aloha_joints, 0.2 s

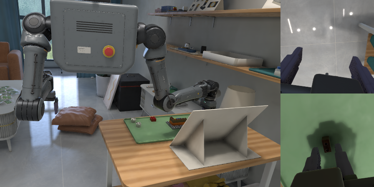R joints 5 13 61 89 10 -102 5, 245 -667 54, 0 0 -100, -97 -25 0, 31. L joints -30 0 6 132 16 -102 -21, 249 302 65, 0 0 -100, 0 -100 0, 94. Torso joints 457. Base. Camera -943 -84 591, 94 -12 -31, -10 -99 8
[-0.531, 0.005, 0.107, 2.302, 0.283, -1.782, -0.366, 1.00, 0.085, 0.221, 1.057, 1.549, 0.166, -1.787, 0.085, 0.33, 0.457, 0.000, 0.000, 0.000]

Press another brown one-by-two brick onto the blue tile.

[-0.531, 0.005, 0.107, 2.302, 0.283, -1.782, -0.366, 1.00, 0.085, 0.220, 1.058, 1.546, 0.166, -1.784, 0.085, 0.33, 0.457, 0.000, 0.000, 0.000]
